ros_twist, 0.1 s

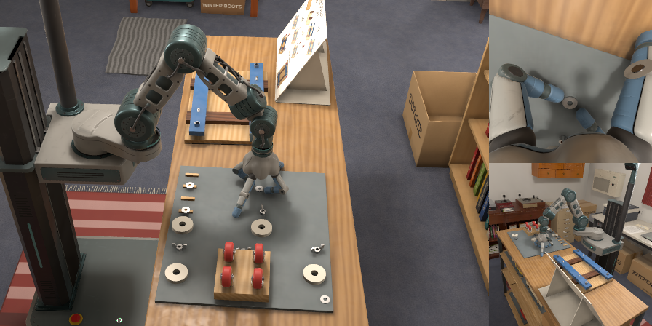R 548 -122 -5, -1 -2 -100, 86 -51 0, 33, tips 0 -26 127, 126 0 136, 0 26 127, -130 0 132. Base. Camera 495 -1463 1308, 0 75 -67, 100 2 2

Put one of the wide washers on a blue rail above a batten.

twist: {linear: {x: 0.000, y: 0.000, z: 0.000}, angular: {x: 0.00, y: 0.00, z: 0.00}}
gripper: {position: 0.032}
thumb: {thumb_x: 0.000, thumb_y: 0.024, thumb_z: 0.004}
index: {index_x: 0.000, index_y: 0.000, index_z: 0.000}
middle: {middle_x: 0.000, middle_y: -0.017, middle_z: 0.007}
ring: {ring_x: 0.000, ring_y: 0.000, ring_z: 0.000}
cmd_vel: {linear: {x: 0.000, y: 0.000}, angular: {z: 0.00}}
